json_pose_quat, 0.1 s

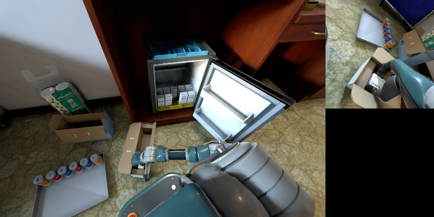R 340 -16 132, -1 -10 -99, 60 80 -9, 33, tips 15 20 124, 24 68 125, 6 68 125, -9 40 61, -21 40 55. Base. Head -32 52. Camera 114 -42 939, 52 -32 -79, -53 -85 0
{"arm": {"position": [0.340, -0.016, 0.132], "rotation": [0.009, 0.315, 0.948, -0.049], "gripper": 0.033, "thumb": [0.015, 0.020, 0.124], "index": [0.024, 0.068, 0.125], "middle": [0.006, 0.068, 0.125], "ring": [-0.009, 0.040, 0.061], "little": [-0.021, 0.040, 0.055]}, "base": [0.000, 0.000, 0.000], "head": [-0.558, 0.907]}

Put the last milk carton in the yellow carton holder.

{"arm": {"position": [0.341, -0.016, 0.131], "rotation": [0.008, 0.316, 0.947, -0.050], "gripper": 0.018, "thumb": [0.019, 0.058, 0.110], "index": [0.022, 0.050, 0.120], "middle": [0.005, 0.049, 0.118], "ring": [-0.010, 0.040, 0.059], "little": [-0.021, 0.040, 0.053]}, "head": [-0.556, 0.906]}
